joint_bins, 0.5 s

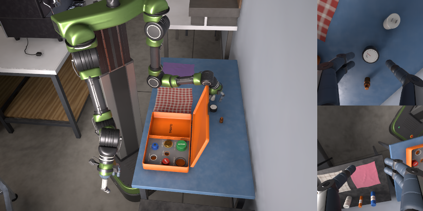R joints 18 27 111 157 103 25, 562 -420 281, 0 0 -100, -57 82 0, 66, tips 0 -42 145, 12 41 147, -12 40 146. L joints 32 -10 120 -23 -78 -144, 363 450 72, -1 -1 -100, 34 94 -1, 71, tips 0 45 145, 12 -43 147, -12 -43 147. Torso joints 673. Base. Camera 1193 -591 1334, -58 41 -70, 61 79 -5

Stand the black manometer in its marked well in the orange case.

128 128 128 128 128 128 133 128 128 128 128 128 128 128 128 128 128 128 127 128 129 128 133 128 124 128 128 132 128 128 131 128 128 128 128 128
